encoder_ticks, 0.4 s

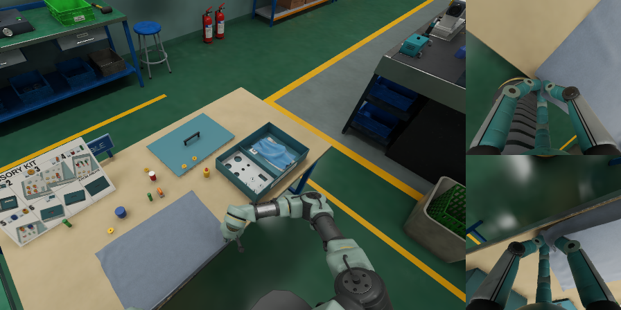R joints 48 44 -70 107 -158 104 168, 454 -224 41, 10 0 -99, 78 62 8, 0, tips 0 -4 148, 9 4 149, -5 5 149. L joints 83 42 -123 114 -147 67 53, 453 218 44, 23 0 -97, 93 -29 22, 1, tips 0 4 148, 8 -7 147, -8 -7 148. Torso joints 454. Base. Camera 198 76 1062, 43 -47 -77, -69 -72 5
2597,2544,1257,3270,245,3230,3961,0,0,-4,148,9,4,149,-5,5,149,2997,2523,648,3343,381,2812,2655,1,0,4,148,8,-7,147,-8,-7,148,454,0,0,2048

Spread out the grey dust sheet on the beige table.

2665,2516,1266,3198,297,3283,3919,9,0,10,140,-10,-6,136,13,-7,136,3046,2497,679,3247,580,2815,2532,2,0,-9,140,-7,4,137,7,4,138,454,0,0,2048
